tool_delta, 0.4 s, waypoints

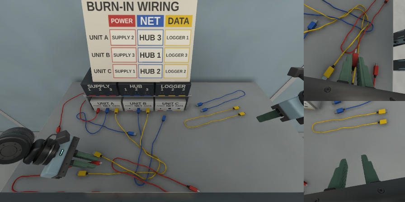R 384 351 246, -10 95 29, 94 0 34, 30. L -202 460 133, 67 75 1, 2 0 -100, 11. Base. Head 0 48. Camera 547, 0 74 67, 100 0 0

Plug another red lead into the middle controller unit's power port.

R500500500 L542372497529500467489 B500500500
